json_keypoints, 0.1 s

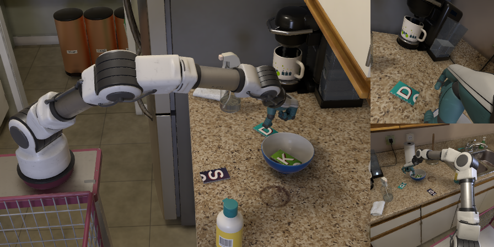R 256 -813 91, 8 6 -100, 57 -82 0, 32, tips 16 14 108, 16 80 110, 6 43 73, -10 40 65. Camera -834 -478 951, 79 -4 -61, -7 -100 -3
{"arm": {"points": [246.7, -819.4, 210.5, 241.3, -791.2, 91.1, 271.0, -833.9, 91.1], "thumb": [15.8, 14.4, 108.3], "index": [15.6, 79.5, 109.6], "middle": [6.1, 43.4, 73.0], "ring": [-10.0, 39.9, 65.4]}}

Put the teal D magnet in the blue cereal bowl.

{"arm": {"points": [291.0, -814.2, 197.6, 287.7, -785.2, 78.3, 317.1, -828.1, 78.4], "thumb": [15.8, 14.3, 108.3], "middle": [6.1, 43.1, 73.3], "ring": [-10.0, 39.7, 65.7]}}
